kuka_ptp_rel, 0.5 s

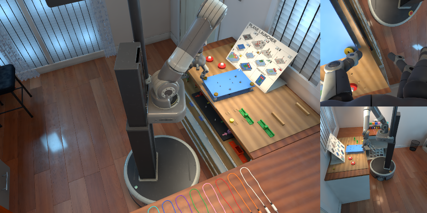R joints -15 32 50 130 -51 42 -91, 255 344 882, -2 -1 -100, -100 8 2, 74, tips 0 -45 175, 30 124 157, 0 52 178, -30 125 157. Torso joints 757. Base. Camera 85 -848 1955, -4 65 -76, 100 1 -5

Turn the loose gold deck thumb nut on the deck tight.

PTP_REL {A1 2.27, A2 1.03, A3 -0.57, A4 -2.09, A5 -0.25, A6 1.34, A7 -4.06}
GRIP(88.2)
SET_thumb({thumb_x 0.0, thumb_y -9.8, thumb_z -0.5})
